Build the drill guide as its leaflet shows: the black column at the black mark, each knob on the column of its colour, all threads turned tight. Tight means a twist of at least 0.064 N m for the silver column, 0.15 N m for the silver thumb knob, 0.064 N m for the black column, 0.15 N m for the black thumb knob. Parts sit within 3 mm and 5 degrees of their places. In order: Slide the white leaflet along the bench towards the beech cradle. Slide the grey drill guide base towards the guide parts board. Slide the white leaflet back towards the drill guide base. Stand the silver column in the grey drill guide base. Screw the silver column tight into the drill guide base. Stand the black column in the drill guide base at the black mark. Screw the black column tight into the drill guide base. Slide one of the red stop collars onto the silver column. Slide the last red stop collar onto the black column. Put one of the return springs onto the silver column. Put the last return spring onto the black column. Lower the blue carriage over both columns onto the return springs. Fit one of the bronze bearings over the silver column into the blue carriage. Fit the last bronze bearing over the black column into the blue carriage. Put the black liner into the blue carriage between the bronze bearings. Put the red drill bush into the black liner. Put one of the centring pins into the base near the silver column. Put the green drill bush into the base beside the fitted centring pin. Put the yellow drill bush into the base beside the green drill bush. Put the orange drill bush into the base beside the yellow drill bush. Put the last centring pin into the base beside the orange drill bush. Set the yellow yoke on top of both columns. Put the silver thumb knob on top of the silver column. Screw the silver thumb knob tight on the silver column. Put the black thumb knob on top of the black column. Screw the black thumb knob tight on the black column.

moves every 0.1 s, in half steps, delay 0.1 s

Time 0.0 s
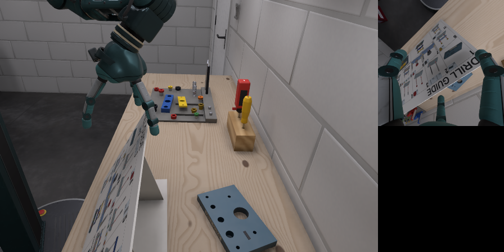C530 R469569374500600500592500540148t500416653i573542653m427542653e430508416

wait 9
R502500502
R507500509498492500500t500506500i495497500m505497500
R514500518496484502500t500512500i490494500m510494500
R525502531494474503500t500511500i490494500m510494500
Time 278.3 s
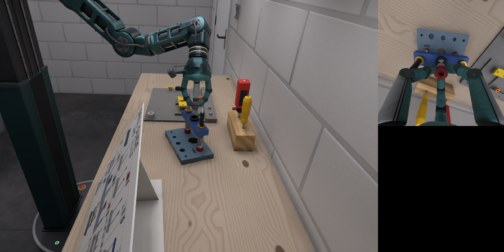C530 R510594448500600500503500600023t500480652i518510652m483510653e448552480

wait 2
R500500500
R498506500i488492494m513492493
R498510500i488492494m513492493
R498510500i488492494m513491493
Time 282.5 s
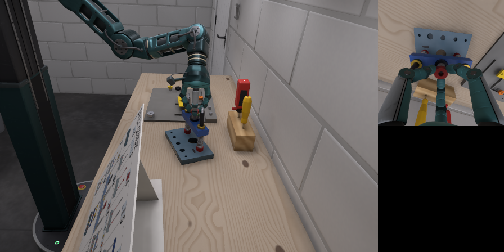C530 R510600448501600501504499600023t500480652i518510652m483510652e446554481

Ri489491494m512490494
R498498500499500502500i489491494m512490493
R499500502502498510500i489491494m511490493
R497500505507498513500i489491494m511490493
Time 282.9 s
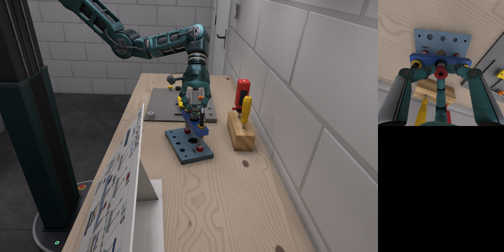C530 R509600448498600501503499600023t500480652i518510652m483510652e447552480

R499500502509498504500i489491494m511490493
R500500502506500490500i489491494m511490494
R500500502498500484500i489490494m511490494
R502500501492500485500i489490494m511490494
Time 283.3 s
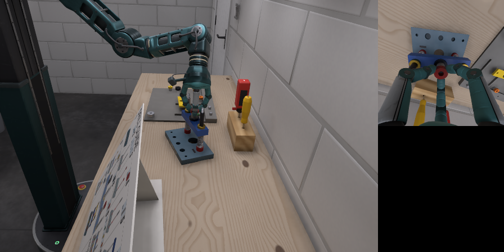C530 R509600449500600505503495600023t500480652i518510652m483510652e447552479

R502500500486500493500i489490494m511490494
R501500496484500500500i489490494m511490493
R501500494485500508500i490490494m511490493
R497500495491502514500i490490494m511490494
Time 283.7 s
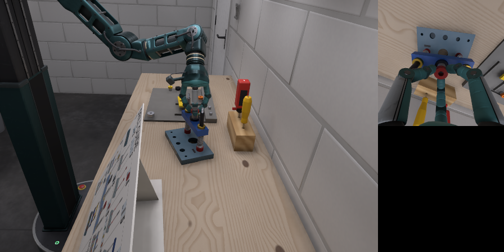C530 R510600448503600494502506600023t500480652i518510652m483510652e445555482

R495500497500502516500i489490494m511490494
R494500501508500515500i490490494m511490494
R494500501514500509500i490490494m511490494
R497500503517500502500i490490494m511490494
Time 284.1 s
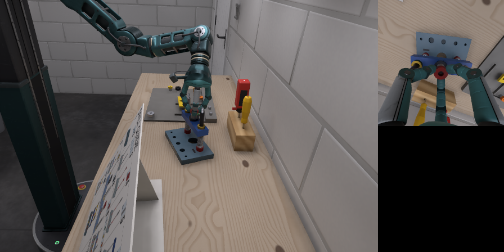C530 R509600448493600496502504600023t500480652i518510652m483510652e448551482

R499504502509500494500i490490494m511490494
R499508502497500488500i490490494m511490494
R498510500494500491500i490490494m511490494
R500508500i490490494m511490494
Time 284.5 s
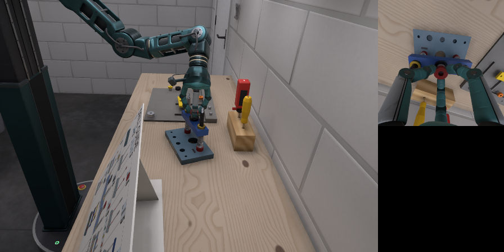C530 R509602448499600499502501600023t500480652i518510652m483510652e446553481

R500510500i490490494m511490494
R500512500i490490495m511490494
R500500498i491491495m511490494
Ri491491495m511490494
